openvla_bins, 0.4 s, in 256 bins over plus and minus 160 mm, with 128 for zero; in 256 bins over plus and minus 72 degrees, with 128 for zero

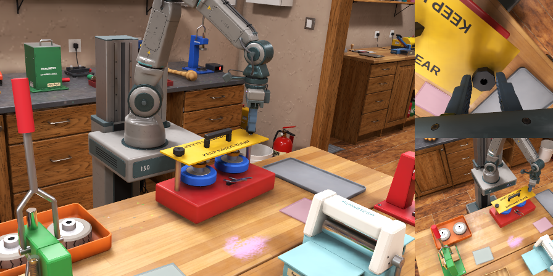R 136 -39 1364, -6 94 33, 3 -33 94, 32. Base. Camera 599, 7 -94 -33

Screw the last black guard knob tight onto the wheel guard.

129 128 128 127 127 127 94 128 128 128
